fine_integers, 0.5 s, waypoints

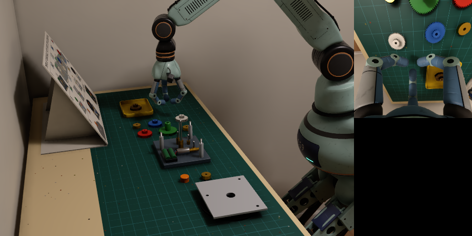R 487 -117 50, 0 0 -100, 84 -55 0, 21, tips 0 -18 132, 16 9 132, -16 9 133. Base. Camera 779 1306 621, -20 -90 -40, -97 23 -3
48650,-11729,4995,-27630,-14936,18,2071,0,-1841,13209,1592,897,13246,-1609,890,13260,0,0,0

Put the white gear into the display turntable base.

44739,-7667,3755,-27706,-14655,125,2114,0,-1856,13214,1613,919,13262,-1630,912,13277,-1,-3,0
